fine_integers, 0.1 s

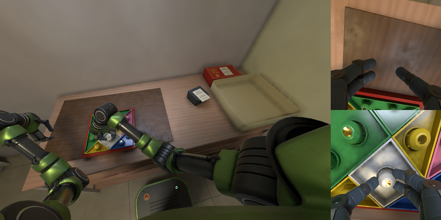R 466 236 52, 0 0 -100, 13 -99 0, 20, tips 0 -19 145, 12 19 146, -12 18 147. L 534 522 120, 0 0 -100, 100 6 0, 32, tips 0 25 145, 12 -24 146, -12 -24 146. Base. Camera 105 -16 714, 58 -15 -80, -25 -97 0
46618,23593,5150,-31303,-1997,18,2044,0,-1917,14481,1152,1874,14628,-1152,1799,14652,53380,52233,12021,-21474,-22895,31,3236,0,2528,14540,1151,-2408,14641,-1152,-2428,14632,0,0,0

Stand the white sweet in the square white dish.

46582,23602,4900,-31302,-1997,17,577,0,-1193,14258,1152,1316,14454,-1151,1153,14467,53382,52236,12007,-21474,-22895,30,3255,0,2535,14536,1151,-2364,14634,-1152,-2373,14622,4,1,-2
